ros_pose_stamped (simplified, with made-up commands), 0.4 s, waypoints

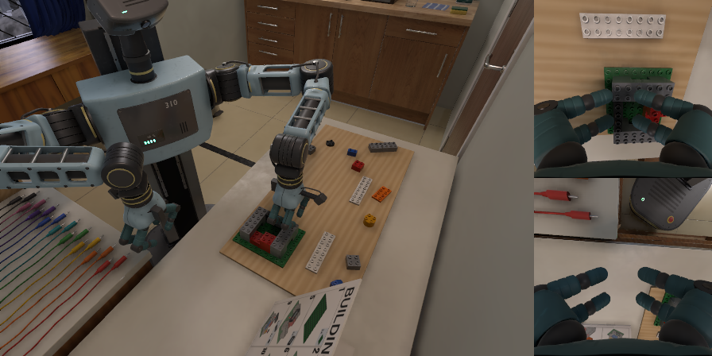R 385 -133 877, 0 0 -100, -50 86 0, 32, tips 19 -24 109, 19 24 109, -19 24 109, -19 -24 109. L 494 176 832, 9 -3 -100, 44 -90 7, 22, tips 19 20 109, 19 -19 109, -19 -19 109, -19 20 109. Base. Camera 870 -124 1451, -61 38 -69, 54 84 -2
right_pose: {position: {x: 0.3852, y: -0.1329, z: 0.8766}, orientation: {x: -0.260, y: 0.966, z: -0.001, w: 0.000}}
right_gripper: {position: 0.0320}
right_thumb: {thumb_x: 0.0186, thumb_y: -0.0242, thumb_z: 0.1093}
right_index: {index_x: 0.0186, index_y: 0.0240, index_z: 0.1092}
right_middle: {middle_x: -0.0186, middle_y: 0.0240, middle_z: 0.1092}
right_ring: {ring_x: -0.0186, ring_y: -0.0240, ring_z: 0.1092}
left_pose: {position: {x: 0.4937, y: 0.1757, z: 0.8322}, orientation: {x: 0.973, y: 0.226, z: 0.043, w: 0.024}}
left_gripper: {position: 0.0223}
left_thumb: {thumb_x: 0.0186, thumb_y: 0.0195, thumb_z: 0.1092}
left_index: {index_x: 0.0186, index_y: -0.0190, index_z: 0.1088}
left_middle: {middle_x: -0.0186, middle_y: -0.0192, middle_z: 0.1089}
left_ring: {ring_x: -0.0186, ring_y: 0.0197, ring_z: 0.1091}
base: {forward: 0.0000, left: 0.0000, turn_left: 0.000}

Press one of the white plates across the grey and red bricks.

right_pose: {position: {x: 0.3852, y: -0.1330, z: 0.8766}, orientation: {x: -0.260, y: 0.966, z: -0.001, w: 0.000}}
right_gripper: {position: 0.0324}
right_thumb: {thumb_x: 0.0186, thumb_y: -0.0244, thumb_z: 0.1093}
right_index: {index_x: 0.0186, index_y: 0.0243, index_z: 0.1093}
right_middle: {middle_x: -0.0186, middle_y: 0.0243, middle_z: 0.1093}
right_ring: {ring_x: -0.0186, ring_y: -0.0243, ring_z: 0.1093}
left_pose: {position: {x: 0.5913, y: 0.2185, z: 0.8111}, orientation: {x: 0.953, y: 0.227, z: 0.194, w: -0.045}}
left_thumb: {thumb_x: 0.0186, thumb_y: 0.0196, thumb_z: 0.1096}
left_index: {index_x: 0.0186, index_y: -0.0193, index_z: 0.1089}
left_middle: {middle_x: -0.0186, middle_y: -0.0192, middle_z: 0.1090}
left_ring: {ring_x: -0.0186, ring_y: 0.0199, ring_z: 0.1097}
